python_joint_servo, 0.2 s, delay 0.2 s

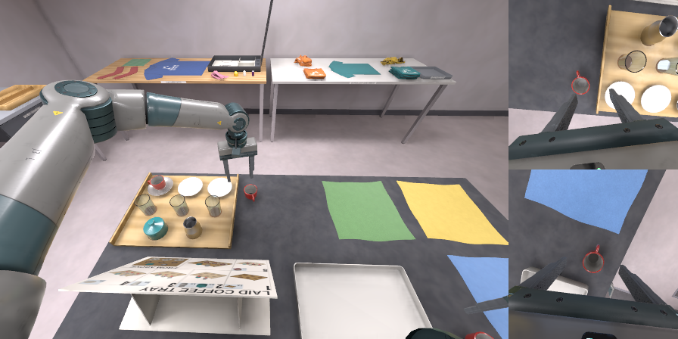R joints 73 130 -111 136 -109 59 -88, 121 -582 83, 0 0 -100, -99 -13 0, 128. L joints 95 15 -110 87 -84 71 79, 642 19 131, 0 0 -100, -16 99 0, 78. Torso joints 804. Base. Camera 144 -16 681, 70 -3 -72, -5 -100 -1
right.servo_j([1.281, 2.264, -1.944, 2.375, -1.905, 1.021, -1.531])
right.gripper.move(0.128)
left.servo_j([1.660, 0.257, -1.918, 1.510, -1.466, 1.246, 1.384])
left.gripper.move(0.078)
torso.move(0.804)
base.move(0.000, 0.000, 0.000)

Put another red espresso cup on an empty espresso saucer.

right.servo_j([1.281, 2.264, -1.943, 2.376, -1.905, 1.022, -1.530])
left.servo_j([1.618, 0.167, -1.942, 1.448, -1.477, 1.208, 1.658])
